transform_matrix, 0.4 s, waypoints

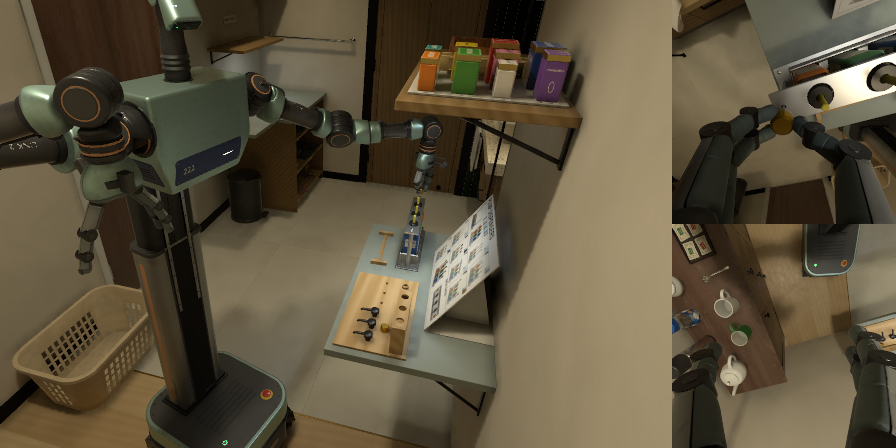R 332 -394 490, 0 0 -100, 0 100 0, 126, tips 0 -75 146, 12 74 147, -12 74 147. L 478 681 194, -4 4 -100, -13 -99 -4, 14, tips 0 16 145, 12 -15 147, -12 -15 147. Base. Camera 916 -744 882, -42 75 -51, 87 50 3
right matrix: -1.000 0.000 -0.002 0.332 0.000 1.000 0.000 -0.394 0.002 0.000 -1.000 0.490; gripper: 0.126; thumb: 0.000 -0.075 0.146; index: 0.012 0.074 0.147; middle: -0.012 0.074 0.147
left matrix: 0.991 -0.130 -0.041 0.478 -0.128 -0.991 0.041 0.681 -0.046 -0.035 -0.998 0.194; gripper: 0.014; thumb: 0.000 0.016 0.145; index: 0.012 -0.015 0.147; middle: -0.012 -0.015 0.147
base: 0.000 0.000 0.000

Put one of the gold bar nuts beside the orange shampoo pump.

right matrix: -1.000 0.000 -0.001 0.331 0.000 1.000 0.002 -0.394 0.001 0.002 -1.000 0.491
left matrix: 0.992 -0.129 -0.010 0.478 -0.129 -0.992 0.011 0.682 -0.011 -0.010 -1.000 0.182; gripper: 0.000; thumb: 0.000 0.002 0.139; index: 0.012 -0.003 0.143; middle: -0.012 -0.004 0.142
